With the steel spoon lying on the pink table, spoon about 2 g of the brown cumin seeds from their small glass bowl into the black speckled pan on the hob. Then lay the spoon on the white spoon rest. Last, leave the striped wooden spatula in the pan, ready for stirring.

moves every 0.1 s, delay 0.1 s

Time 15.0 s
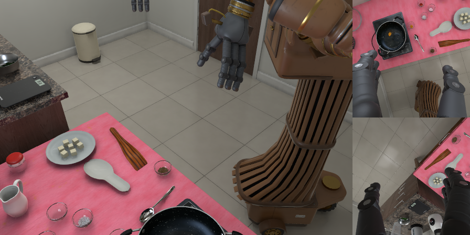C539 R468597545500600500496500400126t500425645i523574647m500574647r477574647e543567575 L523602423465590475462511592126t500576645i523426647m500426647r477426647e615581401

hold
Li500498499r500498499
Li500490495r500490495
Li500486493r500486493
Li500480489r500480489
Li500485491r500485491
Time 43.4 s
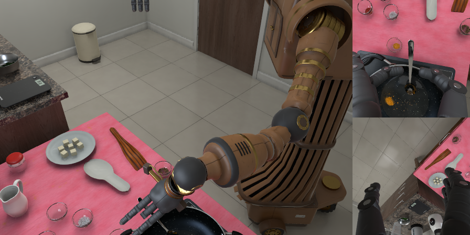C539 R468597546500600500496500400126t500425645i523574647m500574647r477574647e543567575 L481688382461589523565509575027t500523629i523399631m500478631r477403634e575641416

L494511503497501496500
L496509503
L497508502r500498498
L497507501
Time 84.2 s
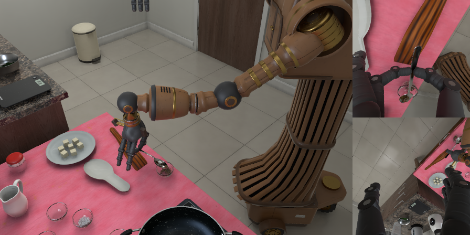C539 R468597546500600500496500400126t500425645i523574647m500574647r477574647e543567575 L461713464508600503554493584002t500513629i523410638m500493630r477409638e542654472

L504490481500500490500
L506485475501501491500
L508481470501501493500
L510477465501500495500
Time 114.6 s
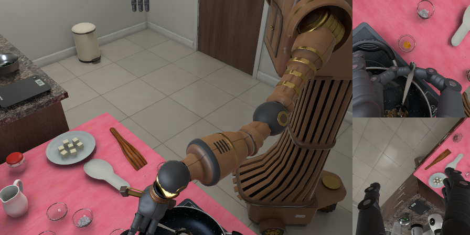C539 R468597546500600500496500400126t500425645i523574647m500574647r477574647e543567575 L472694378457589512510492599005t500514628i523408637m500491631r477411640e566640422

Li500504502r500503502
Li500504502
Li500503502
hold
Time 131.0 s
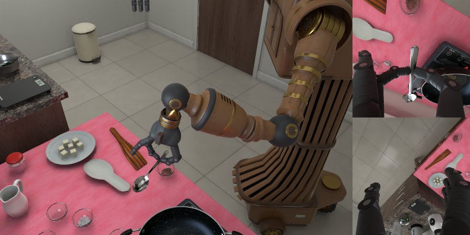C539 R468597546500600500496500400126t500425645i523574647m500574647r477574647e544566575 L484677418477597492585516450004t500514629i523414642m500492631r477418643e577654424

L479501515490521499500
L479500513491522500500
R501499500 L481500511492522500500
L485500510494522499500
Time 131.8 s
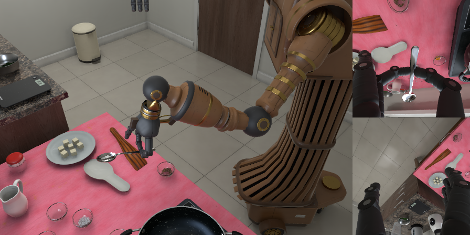C539 R468597546500600500496500400126t500425645i523574647m500574647r477574647e543567575 L469678429475596491529498404004t500514629i523414642m500492631r477418643e561658442

L491499506498523496500
L488500505497523496500
L485500504497523496500
L482499505497524496500
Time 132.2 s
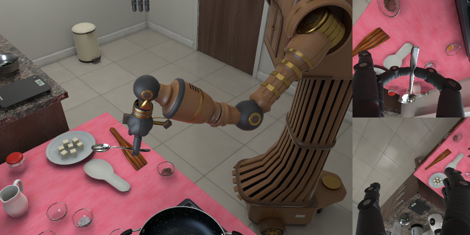C539 R468597546500600500496500400126t500425645i523574647m500574647r477574647e544566575 L463678431479598495494494400004t500514629i523414642m500492631r477418643e553655447

L479499505496524497500
L477499506495523497500
L475499507495523497500
L475499506496521498500
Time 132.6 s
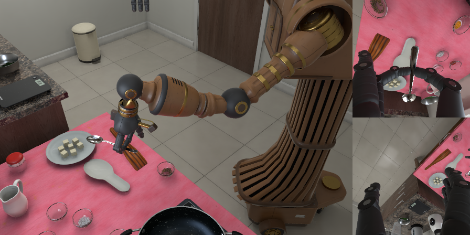C539 R468597546500600500496500400126t500425645i523574647m500574647r477574647e544566575 L453678434483599496458489410004t500514629i523414642m500492631r477418643e543646454

L478499506496517499500t500497499m500506496
L484499505497512500500
L490499503498508500500
L495499501
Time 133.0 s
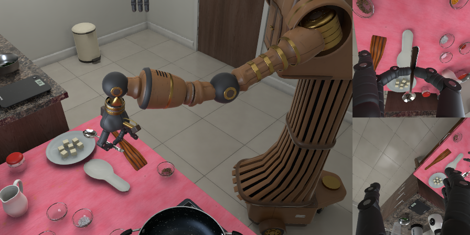C539 R468597546500600500496500400126t500425645i523574647m500574647r477574647e544566575 L446679436484599496442487420004t500514630i523414642m500492630r477418643e537638458

hold
hold
hold
R502499500
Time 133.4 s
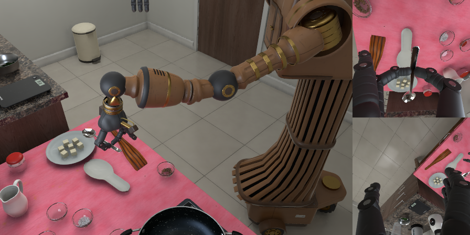C539 R468597546500600500496500400126t500425645i523574647m500574647r477574647e544566575 L445679436484599495440487421004t500514630i523414642m500493630r477418643e536636460

L501498500
L501499499
L500499499
hold
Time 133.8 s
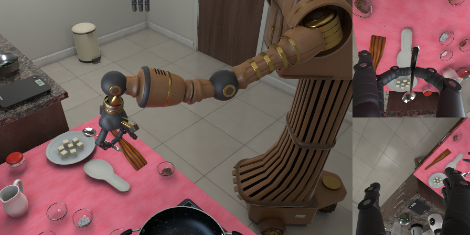C539 R468597546500600500496500400126t500425645i523574647m500574647r477574647e544568575 L445678436484599495440486421004t500514630i523414642m500493630r477418643e536636459

hold
hold
L501499501500501500500
hold
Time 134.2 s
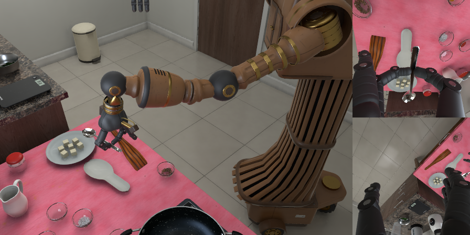C539 R468597546500600500496500400126t500425645i523574647m500574647r477574647e543568575 L445678436484599495440486421004t500514630i523414642m500493630r477418643e536636459

R500501501e499503500 L500501500t500496497m500504498
R500505500e499509500 L500506500e500507500
R501512500e500514500 L500512500e501514500
R501518500e500519500 L500517500e500520500
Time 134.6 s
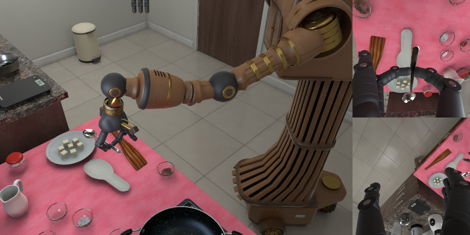C539 R468599546500600500496500400126t500425645i523574647m500574647r477574647e543569575 L445680436484599495440487421004t500514630i523414642m500493630r477418643e536637459

R500522500e502517500 L500521500e501523500
R500526500e506509500 L500526500e501523500
R501525500e504512500 L501525500e501523500
R502521500e501519500 L501521500e501523500
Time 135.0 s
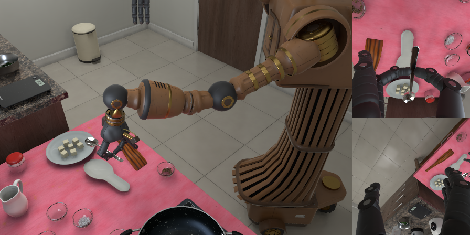C539 R468611546500600500496500400126t500425645i523574647m500574647r477574647e545577575 L445692436484599495440487421004t500514630i523414642m500493630r477418643e536649459

R501521500e500522500 L500520500e501522500
R500521500e500522500 L500521500e500522500
R500522500e499522500 L500522500e501522500
R501521500e500521500 L500521500e501522500
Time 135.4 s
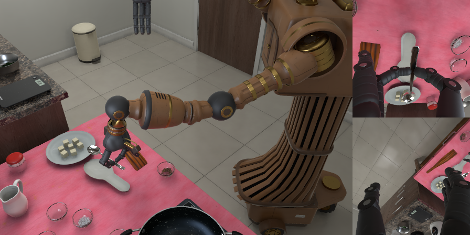C539 R468620546500600500496500400126t500425645i523574647m500574647r477574647e545584575 L445701436484599495440487421004t500514630i523414642m500493630r477418643e536656459

R501521501e500522500 L501520500e500522500
R501521501e500522500 L501520500e500522500
R501521501e500522500 L500521500e500522500
R501522500e500522500 L500522500e500523500
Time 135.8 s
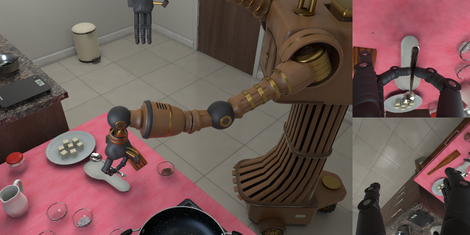C539 R468631546500600500496500400126t500425645i523574647m500574647r477574647e545597575 L445712436484599495440487421004t500514630i523414642m500493630r477418643e536669459

R500521500e500521500 L500520501e500522500
R500516500e497525500 L501516501e500520500
R501510500e494528500 L500510500e500515500
Re496517500
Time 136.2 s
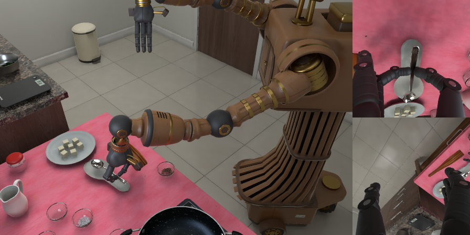C539 R468638546500600500496500400126t500425645i523574647m500574647r477574647e544608575 L445719436484599495440486421004t500514630i523414642m500493630r477418643e536677459

L501500500
hold
hold
L500500500
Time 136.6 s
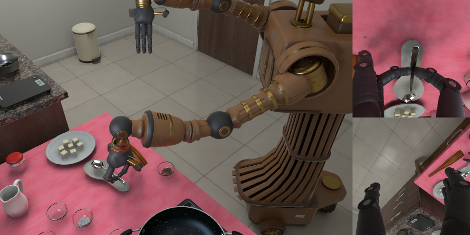C539 R468638546500600500496500400126t500425645i523574647m500574647r477574647e543609575 L445719436484599495440487421004t500514630i523414642m500493630r477418643e536678459

hold
hold
hold
hold
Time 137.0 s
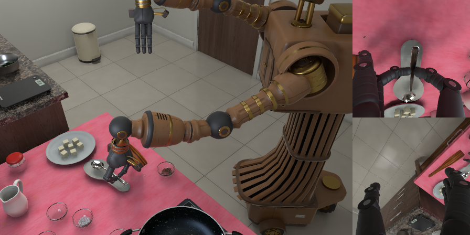C539 R468638546500600500496500400126t500425645i523574647m500574647r477574647e543609575 L445719436484599495440487421004t500514630i523414642m500493630r477418643e536677459

hold
R501500500
hold
hold
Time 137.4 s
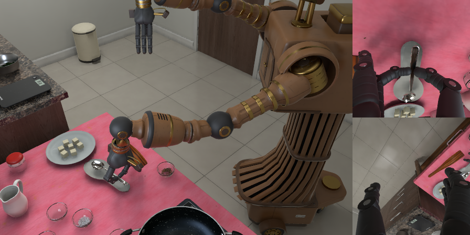C539 R468639545500600500496500400126t500425645i523574647m500574647r477574647e544609575 L445719435484599495440487421004t500514630i523414642m500493630r477418643e536677459

L499500501
hold
L500500501t500496497m500504499
R501499500 L501502501501499500500
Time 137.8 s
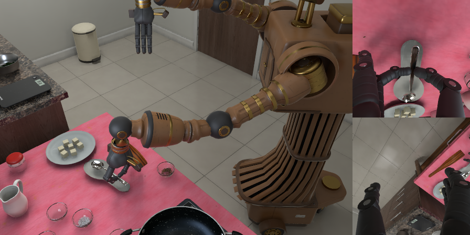C539 R468639546500600500496500400126t500425645i523574647m500574647r477574647e544608575 L445719436484599495440487421004t500514630i523414642m500492630r477418643e536677459

L502505501502498499500
L502507500502498498500
L501507501
L501505501
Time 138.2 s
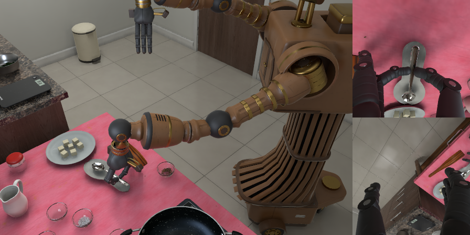C539 R468639546500600500496500400126t500425645i523574647m500574647r477574647e544608575 L445723436486599497441490420004t500514629i523414642m500492631r477418643e536677460

L501503501
hold
L500500500
hold
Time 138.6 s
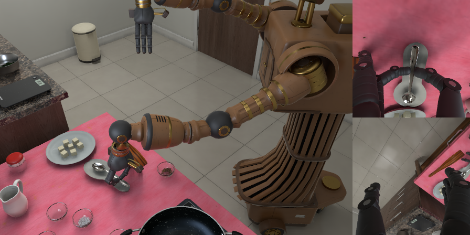C539 R468638546500600500496500400126t500425645i523574647m500574647r477574647e544608575 L445724437486599497441490420004t500514629i523414642m500492631r477418643e536677460

hold
hold
hold
L500500501
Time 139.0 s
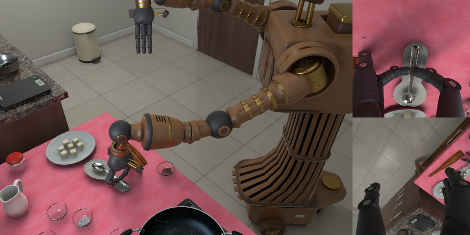C539 R468638546500600500496500400126t500425645i523574647m500574647r477574647e544608575 L445723437486599497441490420004t500514629i523414642m500492631r477418643e536677460

hold
L500500501
hold
Lm500505497
